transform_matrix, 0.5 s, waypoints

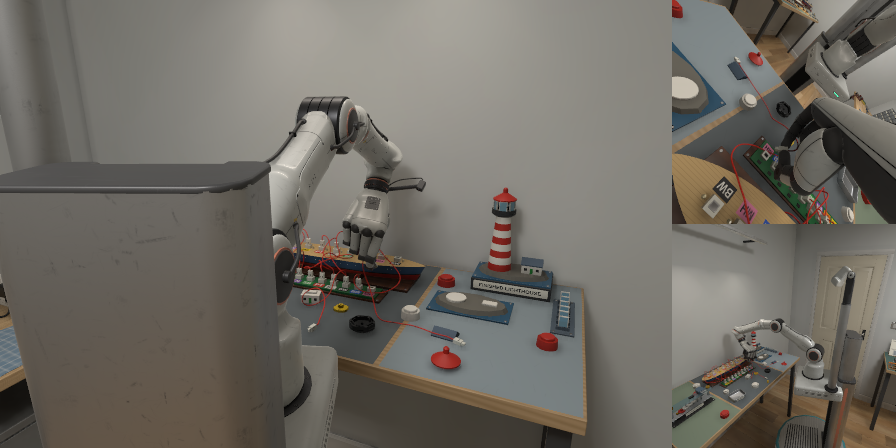R 630 -143 79, 4 14 -99, -99 11 -3, 0, tips 23 54 154, 26 77 156, 9 65 89, -14 62 79, -31 59 71. Base. Camera -491 -192 534, 95 11 -29, 11 -99 -2
matrix: -0.108 -0.993 0.044 0.630 -0.984 0.113 0.139 -0.143 -0.143 -0.028 -0.989 0.079; gripper: 0.000; thumb: 0.023 0.054 0.154; index: 0.026 0.077 0.156; middle: 0.009 0.065 0.089; ring: -0.014 0.062 0.079; little: -0.031 0.059 0.071
base: 0.000 0.000 0.000

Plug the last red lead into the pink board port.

matrix: -0.286 -0.943 0.167 0.630 -0.718 0.327 0.615 -0.137 -0.635 0.056 -0.771 0.064; thumb: 0.029 0.079 0.140; index: 0.031 0.055 0.141; middle: 0.009 0.065 0.088; ring: -0.014 0.062 0.078; little: -0.031 0.059 0.072
